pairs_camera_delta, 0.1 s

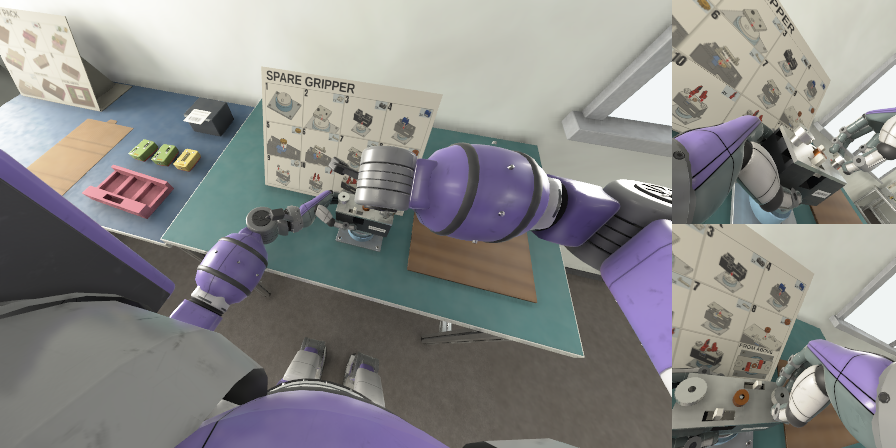R 121 -36 492, -1 48 88, 69 -63 35, 24, tips 14 27 124, 23 66 125, 6 66 125, -11 43 56. L 48 -22 564, 94 34 3, -29 84 -46, 50, tips 15 -14 124, 22 -79 126, 4 -79 125, -12 -79 122. Base. Head 15 61. Camera 1403, 0 -48 -87

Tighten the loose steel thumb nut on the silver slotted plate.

R: position x=+0 y=+0 z=+0 rotation rx=-0.3 ry=+0.2 rz=+0.1 grip=-1 thumb thumb_x=+1 thumb_y=+0 thumb_z=-1 index index_x=+0 index_y=-1 index_z=+0 middle middle_x=+0 middle_y=-1 middle_z=+0 ring ring_x=+0 ring_y=+0 ring_z=+0 | L: position x=+0 y=+1 z=+1 rotation rx=+0.0 ry=-0.1 rz=+0.1 grip=-15 thumb thumb_x=+0 thumb_y=-37 thumb_z=-10 index index_x=-1 index_y=+21 index_z=-4 middle middle_x=+0 middle_y=+11 middle_z=-3 ring ring_x=+0 ring_y=+4 ring_z=+0 | base forward=+0 left=+0 turn_left=+0.0
